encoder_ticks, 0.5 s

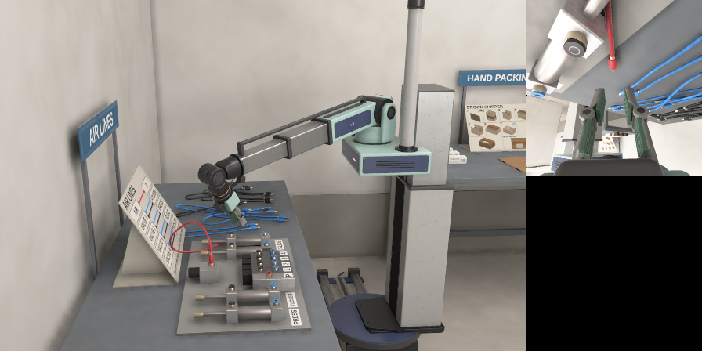R joints -37 82 184 189 -5 -113 -10, 622 415 896, -37 -38 -85, 73 -69 0, 25. Torso joints 717. Base. Camera 629 2213 1591, -5 -96 -28, -100 6 -1
1622,2979,184,189,1990,757,1937,25,717,0,0,2048

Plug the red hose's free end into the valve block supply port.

1620,2971,186,191,1986,758,1936,25,717,0,0,2048
